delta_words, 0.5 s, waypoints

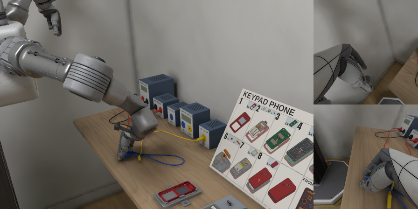R -195 655 1104, -42 91 -6, -16 0 99, 5, tips 16 36 133, 17 67 135, 7 48 76, -11 44 70. L -455 238 1481, 8 100 -3, 12 -4 -99, 10, tips 17 -32 122, 18 -69 123, 7 -47 80, -11 -43 71. Base. Camera 670, -3 38 92, 100 8 0

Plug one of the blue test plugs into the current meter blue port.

R right 23 down 2 away 3 tipnear 1 tipleft 5 close 5t501512496i502486496m500500499r500500498 L right 1 close 1t500501500i500500500m500500500r500500500 B500500500
